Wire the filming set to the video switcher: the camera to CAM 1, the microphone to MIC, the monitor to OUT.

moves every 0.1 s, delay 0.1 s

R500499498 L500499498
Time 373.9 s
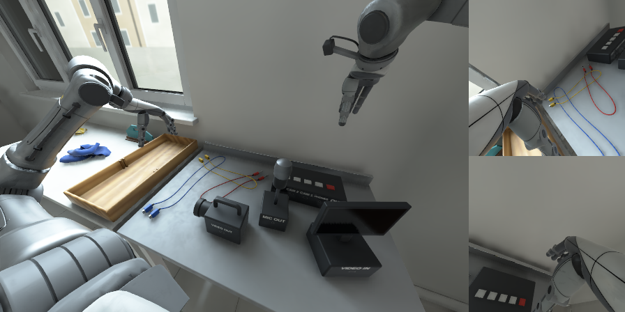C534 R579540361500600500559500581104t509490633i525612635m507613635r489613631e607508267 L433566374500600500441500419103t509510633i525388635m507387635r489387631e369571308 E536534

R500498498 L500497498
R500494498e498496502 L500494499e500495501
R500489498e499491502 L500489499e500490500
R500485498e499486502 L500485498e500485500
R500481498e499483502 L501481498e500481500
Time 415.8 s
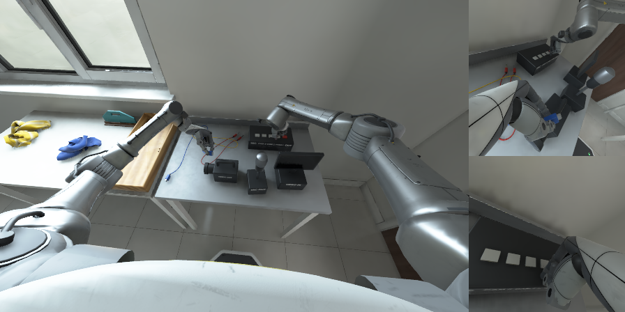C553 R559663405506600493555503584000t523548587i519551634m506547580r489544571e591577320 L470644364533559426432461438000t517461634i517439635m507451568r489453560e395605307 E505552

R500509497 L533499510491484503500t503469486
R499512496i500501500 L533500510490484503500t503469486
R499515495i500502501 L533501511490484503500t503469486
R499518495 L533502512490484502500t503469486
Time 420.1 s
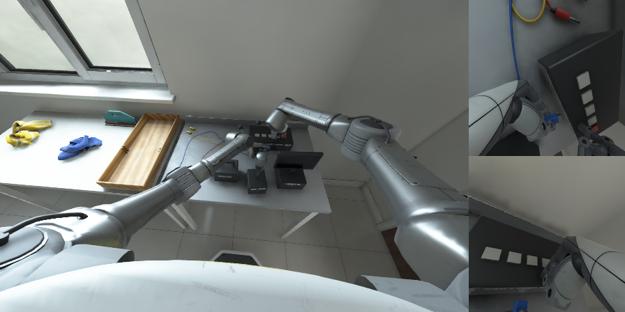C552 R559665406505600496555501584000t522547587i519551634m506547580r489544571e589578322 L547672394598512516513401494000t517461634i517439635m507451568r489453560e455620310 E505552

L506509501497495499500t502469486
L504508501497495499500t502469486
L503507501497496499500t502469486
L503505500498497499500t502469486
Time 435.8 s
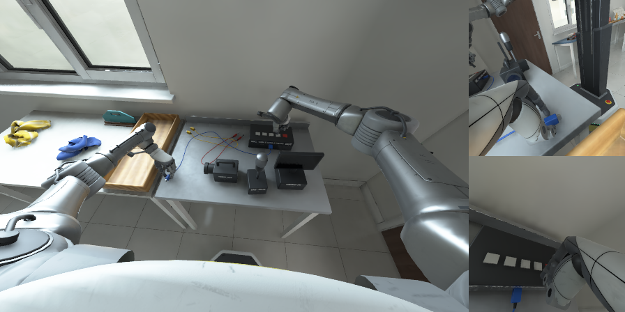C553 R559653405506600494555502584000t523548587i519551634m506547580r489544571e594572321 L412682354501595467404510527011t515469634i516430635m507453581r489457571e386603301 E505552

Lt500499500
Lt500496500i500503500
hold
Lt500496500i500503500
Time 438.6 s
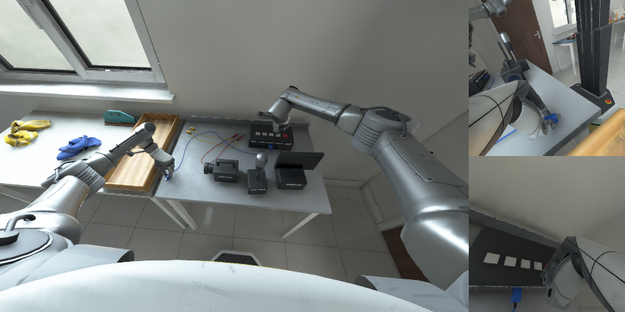C553 R559653405506600494555502584000t523548587i519551634m506547580r489544571e594572321 L412681354501595468404510527000t517459634i517438635m507451567r489454560e386603301 E505552

L501476498t503471487
L500476499t503471487
Lt503471487
L501495499t503471487
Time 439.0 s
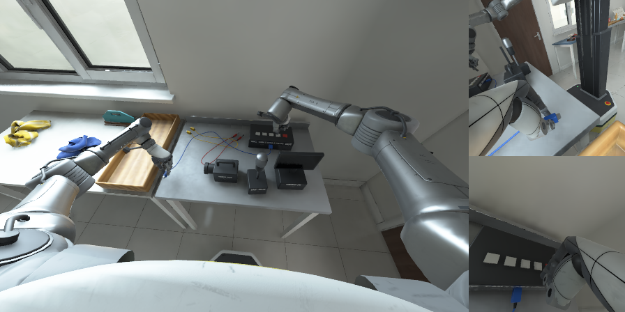C553 R559653405506600494555502584000t523548587i519551634m506547580r489544571e594572321 L412673354501595468404510527000t517459634i517438635m507451567r489454560e381599299 E505552

Lt503471487
Lt503471487
Lt503471487
R494499494499499501500 L504498497499497500500t503471487
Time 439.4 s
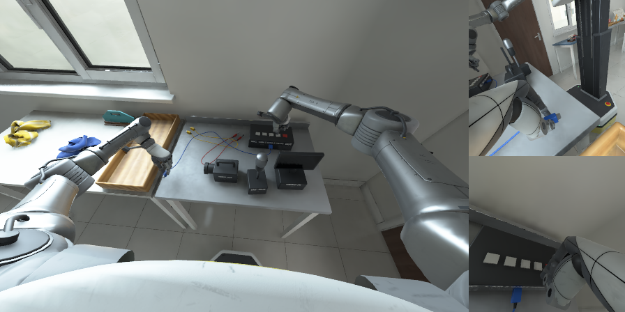C553 R559653405506600494555502584000t523548587i519551634m506547580r489544571e594572321 L412673354501595468404510527000t517459634i517438635m507451567r489454560e381598299 E505552

R481500487499497502500 L508498496498492500500t503471487
R468501479498494503500 L512497494496487501500t503471487
R459501475497492503500 L514496492495484502500t503471487
R455502473497491504500 L514496492494483503500t503471487
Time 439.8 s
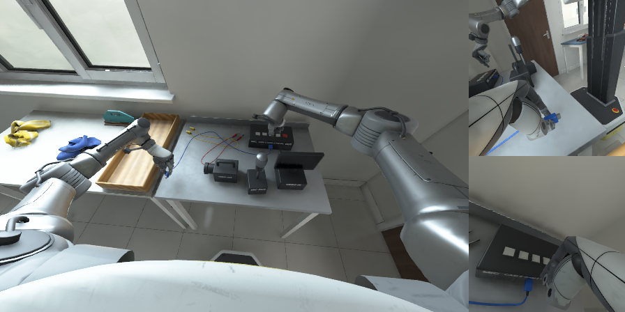C553 R550653399503600492550505587000t523548587i519551634m506547580r489544571e594572321 L415672353504593464401510514000t517459634i517438635m507451567r489454560e379599297 E505552

R454502472497491504500 L514496492493483503500t503471487
R455502472497491504500 L515497492492483504500t503471487
R455502473497491504500 L515497492492483505500t503471487
R454502472497491504500e484510502 L514497492492484506500t503471487
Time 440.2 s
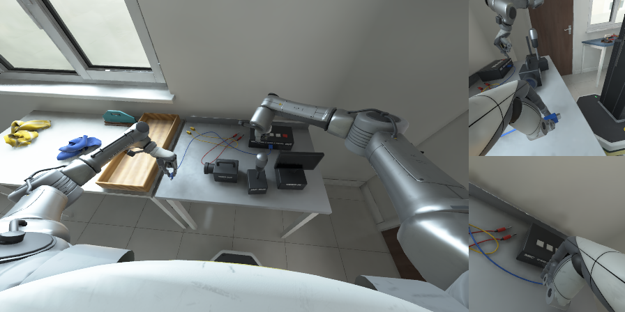C553 R530654388500599488538511592000t523548587i519551634m506547580r489544571e591573322 L421671350509589456401504489000t517459634i517438635m507451567r489454560e376600292 E505552

R455502472496491504500e483511502 L513497492491484506500t503471487
R455501471496490504500 L514498492491485506500t503471487
R455501472497490505500 L514498492491485507500t503471487e496497498
R455500472498491505500 L513498492491485507500t503471487
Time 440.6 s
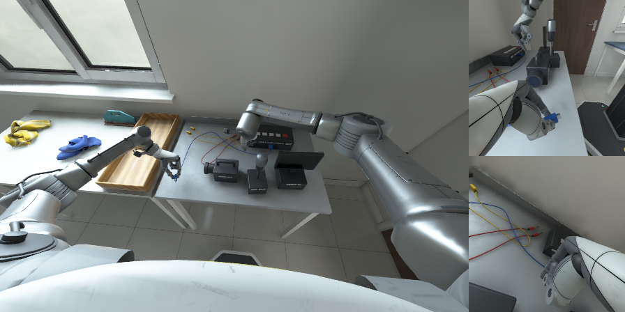C553 R511655377496599483524517596000t523548587i519551634m506547580r489544571e584577323 L427670347512584447406492467000t517459634i517438635m507451567r489454560e373600288 E505552

R458501473498492504500 L513498492491485507500t503471487
R464500476498493503500 L513498492490485507500t503471487
R471500480498494503500 L513498492490485507500t503471487
R480503486 L513498492491485507500t503471487
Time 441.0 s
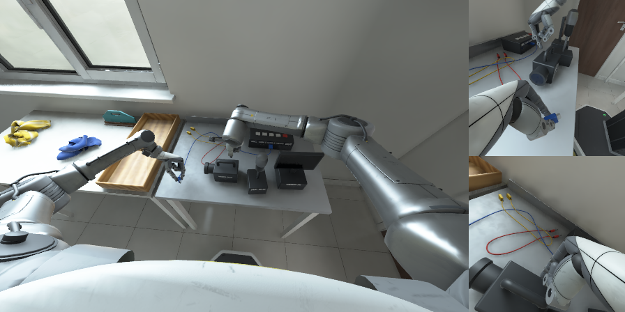C553 R495656367493598480513521597000t523548587i519551634m506547580r489544571e577579324 L432670344516577438416477450000t517459634i517438635m507451567r489454560e371599287 E505552

R492508492 L513499492491485507500t503471487
R499511496500499501500 L514499492491484507500t503471487
R501512498 L514499492491484506500t503471487
R501511498 L514499492492484505500t503471487
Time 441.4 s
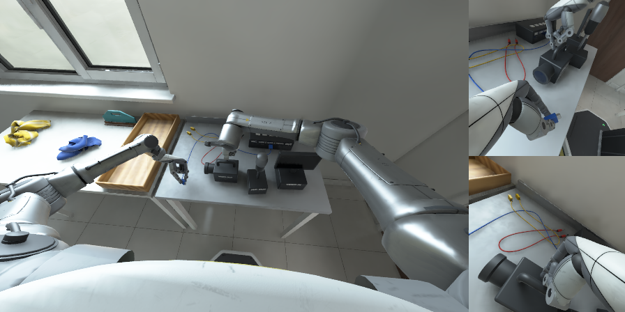C553 R491660364493597479510522597000t523548587i519551634m506547580r489544571e574581324 L438669341523570433432462437000t517459634i517438635m507451567r489454560e370598285 E505552

R501509497 L514499491492484505500t503471487
R501511495i500502501 L514499492492483504500t503471487
R501514494i499504501e497512496 L514500493492483504500t503471487
R501516493 L514500494491483503500t503471487
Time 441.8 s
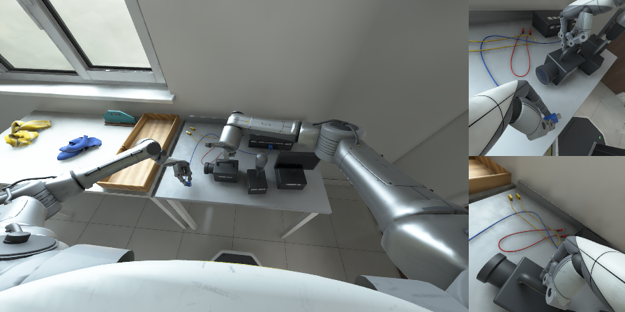C552 R490661365492598480509521597000t523548586i519548633m506547580r489544571e573583324 L444669338535564431451450429000t517459634i517438635m507451567r489454560e368598283 E505552

Ri499504501 L515500494491482502500t503471487
Ri499508503 L515501494492482501500t503471487
Rt500500501 L515501495492483501500t503471487
Ri498509503 L516500496491483500500t503471487
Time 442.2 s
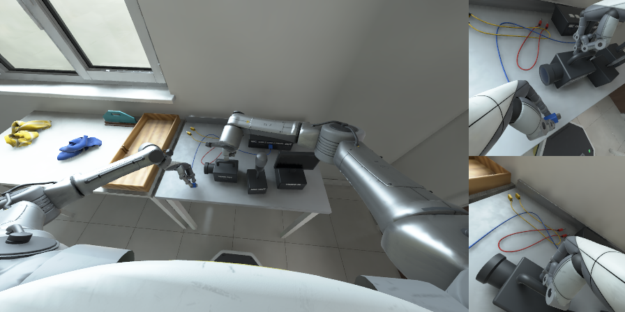C552 R490661365491597479510522597000t523548587i519547633m506547580r489544571e573584323 L450669336550557434471440426000t517459634i517438635m507451567r489454560e368600280 E505552

Ri499508503 L516501496491483499500t503471487
Ri498509503 L516501497491483499500t502471487
Ri498511504 L515501497490484499500t502471487
Rt500499501 L516501497490484498500t502471487
